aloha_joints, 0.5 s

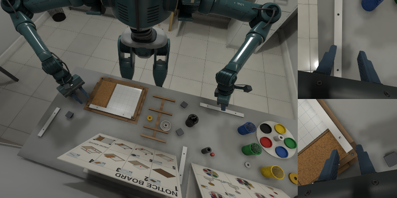R joints 77 73 -101 114 -97 46 -14, 427 -267 111, 25 35 -90, 81 -58 0, 34. L joints 70 81 -95 112 -127 76 109, 388 472 104, 15 38 -91, 92 -38 -1, 42. Torso joints 436. Base. Camera 732 98 775, -45 -3 -89, -9 100 1
[1.226, 1.406, -1.652, 1.957, -2.219, 1.328, 1.899, 0.38, 1.350, 1.269, -1.760, 1.983, -1.692, 0.802, -0.248, 0.31, 0.436, 0.000, 0.000, 0.000]

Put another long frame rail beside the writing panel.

[1.147, 1.396, -1.667, 1.762, -2.193, 1.226, 1.970, 0.38, 1.393, 1.452, -1.702, 2.082, -1.759, 0.882, 0.029, 0.31, 0.436, 0.000, 0.000, 0.000]
